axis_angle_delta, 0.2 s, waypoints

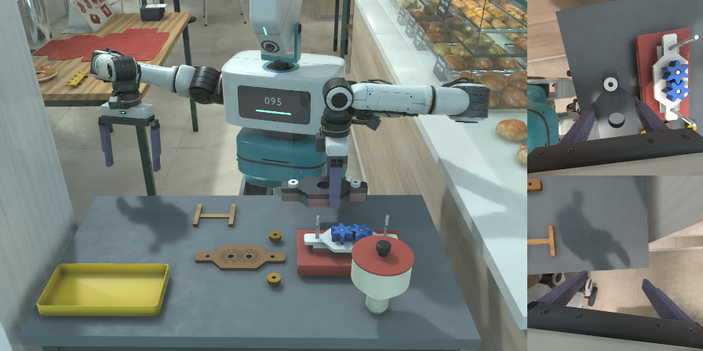R 343 -341 94, 14 1 -99, 8 -100 0, 128. L 330 205 88, 0 0 -100, 96 26 0, 80. Base. Camera 1384 386 788, -81 -27 -52, -31 95 -3

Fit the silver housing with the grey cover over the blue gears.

right position: 0.0 0.0 0.0
left position: 3.6 2.6 2.9; rotation: -0.78 -0.38 0.49 0.3; gripper: 6.7
base: 0.0 0.0 0.0
